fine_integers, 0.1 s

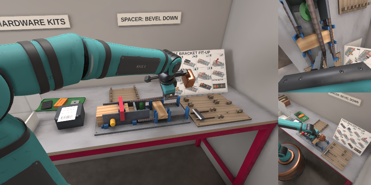R 603 58 113, 32 21 -92, 54 76 37, 12. Camera 40 -315 510, 62 62 -49, 70 -72 -2
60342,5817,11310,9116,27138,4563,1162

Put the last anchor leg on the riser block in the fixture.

59433,807,10009,9162,27149,4481,0
